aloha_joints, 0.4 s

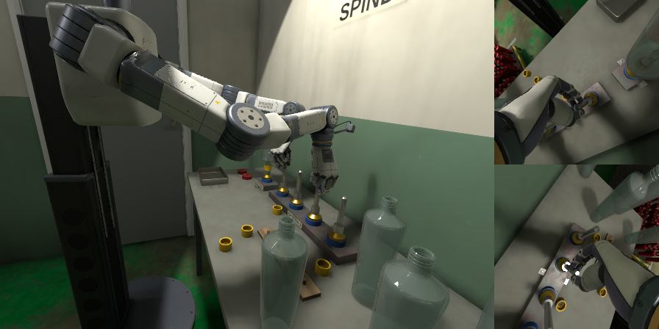R joints 59 11 -54 59 39 -101 119, 652 -109 888, -3 43 -90, 9 -90 -43, 10, tips 10 34 124, 24 57 124, 6 62 125, -10 43 56, -22 42 51. L joints 72 19 -83 65 84 -90 -126, 608 117 890, 43 6 -90, 89 15 44, 10, tips 16 -35 124, 24 -61 126, 5 -57 123, -10 -43 56, -22 -42 51. Torso joints 749. Base. Camera 304 -748 1166, 15 94 -30, 99 -15 4
[1.258, 0.336, -1.446, 1.134, 1.459, -1.569, -2.196, 0.10, 0.016, -0.035, 0.124, 0.024, -0.061, 0.126, 0.005, -0.057, 0.123, -0.010, -0.043, 0.056, -0.022, -0.042, 0.051, 1.037, 0.199, -0.948, 1.033, 0.688, -1.763, 2.076, 0.11, 0.010, 0.034, 0.124, 0.024, 0.057, 0.124, 0.006, 0.062, 0.125, -0.010, 0.043, 0.056, -0.022, 0.042, 0.051, 0.749, 0.000, 0.000, 0.000]

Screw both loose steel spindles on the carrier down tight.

[1.264, 0.336, -1.458, 1.136, 1.449, -1.590, -2.324, 0.00, 0.012, -0.049, 0.119, 0.022, -0.050, 0.122, 0.006, -0.055, 0.123, -0.011, -0.042, 0.056, -0.022, -0.041, 0.051, 1.033, 0.177, -0.919, 1.008, 0.675, -1.796, 2.195, 0.00, 0.020, 0.050, 0.119, 0.023, 0.053, 0.123, 0.006, 0.052, 0.122, -0.010, 0.043, 0.056, -0.021, 0.042, 0.051, 0.749, 0.000, 0.000, 0.000]
